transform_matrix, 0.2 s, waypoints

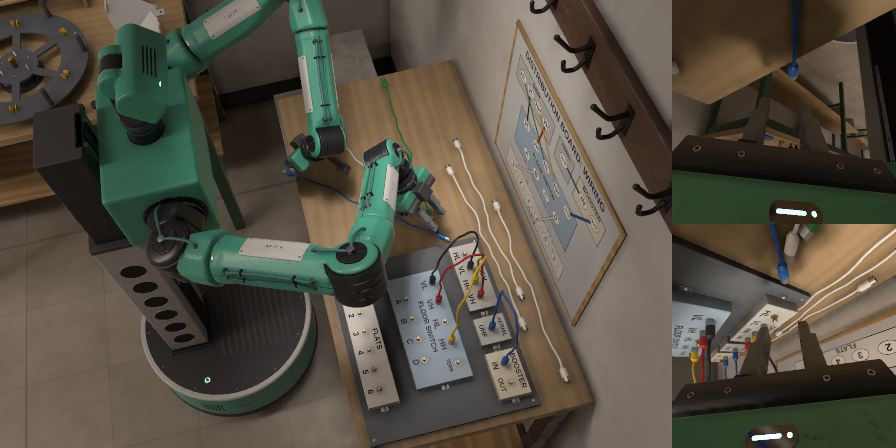R 638 -210 99, 48 -41 -77, 69 72 5, 32. L 346 76 64, -40 46 -80, -76 -65 1, 32. Base. Camera 348 -995 1542, 4 50 -87, 97 -22 -9
right matrix: -0.538 0.691 0.482 0.638 0.557 0.721 -0.412 -0.210 -0.632 0.047 -0.774 0.099; gripper: 0.032
left matrix: 0.510 -0.764 -0.396 0.346 -0.612 -0.645 0.458 0.076 -0.605 0.009 -0.796 0.064; gripper: 0.032
base: 0.000 0.000 0.000

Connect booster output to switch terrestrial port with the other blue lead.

right matrix: -0.569 0.657 0.494 0.641 0.496 0.754 -0.431 -0.205 -0.656 0.000 -0.755 0.067
left matrix: 0.504 -0.754 -0.421 0.335 -0.577 -0.656 0.487 0.086 -0.643 -0.002 -0.765 0.053
